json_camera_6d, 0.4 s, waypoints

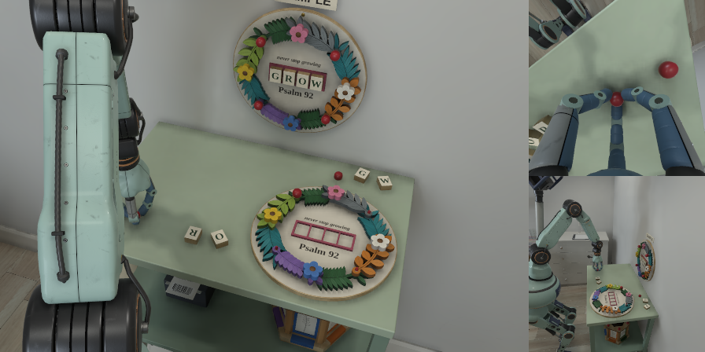R -280 82 1084, -4 74 67, -22 -66 72, 16, tips 0 -16 146, 14 8 146, -14 8 146. Base. Camera 812, 4 -74 -67
{"arm": {"position": [-0.280, 0.082, 1.084], "rotation": [-0.975, 0.122, -0.187, -0.220, -0.662, 0.717], "gripper": 0.016, "thumb": [0.000, -0.016, 0.146], "index": [0.014, 0.008, 0.146], "middle": [-0.014, 0.008, 0.146]}, "base": [0.000, 0.000, 0.000]}

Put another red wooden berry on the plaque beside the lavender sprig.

{"arm": {"position": [-0.246, 0.066, 1.054], "rotation": [-0.975, 0.122, -0.187, -0.220, -0.662, 0.716], "gripper": 0.001, "thumb": [0.000, -0.007, 0.142], "index": [0.003, 0.002, 0.140], "middle": [-0.001, 0.001, 0.140]}, "base": [0.000, 0.000, 0.000]}
